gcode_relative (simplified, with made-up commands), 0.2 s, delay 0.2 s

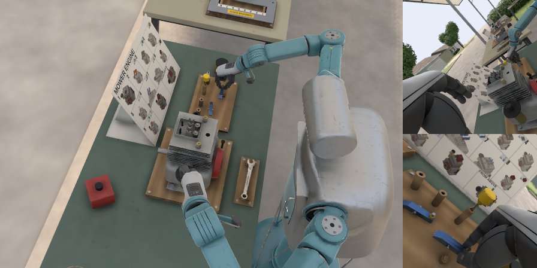R 432 -464 812, 0 0 -100, 99 -13 0, 0, tips 15 36 124, 16 57 125, 6 44 68. L 479 211 1128, 13 -32 -94, -35 87 -34, 82, tips 15 2 125, 21 -96 126, 4 -96 125. Base. Camera 459 779 2169, 1 -59 -81, -99 -14 9

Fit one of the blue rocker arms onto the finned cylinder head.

T1 G91 G1 X0.1 Y0.0 Z1.3
T1 M100 (middle) 0.0 0.1 -1.2
